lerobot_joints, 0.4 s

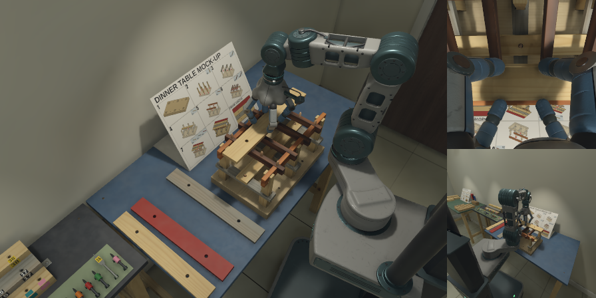R joints 52 -56 -12 119 0 72 -29, 429 -113 1051, 0 0 -100, 84 54 0, 66, tips 0 -42 157, 43 0 157, 0 43 157, -44 0 157. Torso joints 587. Base. Camera 162 686 1881, 30 -57 -76, -88 -47 0
{"j1.pos": 51.9, "j2.pos": -55.6, "j3.pos": -11.6, "j4.pos": 119.0, "j5.pos": -0.2, "j6.pos": 72.5, "j7.pos": -29.0, "grip.pos": 41, "thumb_x.pos": 0.0, "thumb_y.pos": -42.3, "thumb_z.pos": 156.9, "index_x.pos": 42.8, "index_y.pos": 0.0, "index_z.pos": 156.9, "middle_x.pos": 0.0, "middle_y.pos": 43.2, "middle_z.pos": 157.1, "ring_x.pos": -43.6, "ring_y.pos": 0.0, "ring_z.pos": 157.1, "t1.pos": 587.5, "forward.pos": 0.0, "left.pos": 0.0, "turn_left.pos": 0.0}

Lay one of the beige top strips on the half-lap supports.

{"j1.pos": 52.0, "j2.pos": -55.7, "j3.pos": -11.1, "j4.pos": 120.7, "j5.pos": -0.2, "j6.pos": 70.3, "j7.pos": -29.0, "grip.pos": 32, "thumb_x.pos": 0.0, "thumb_y.pos": -34.3, "thumb_z.pos": 154.8, "index_x.pos": 27.8, "index_y.pos": 0.0, "index_z.pos": 152.9, "middle_x.pos": 0.0, "middle_y.pos": 27.2, "middle_z.pos": 153.0, "ring_x.pos": -27.7, "ring_y.pos": 0.0, "ring_z.pos": 153.1, "t1.pos": 587.5, "forward.pos": 0.0, "left.pos": 0.0, "turn_left.pos": 0.0}
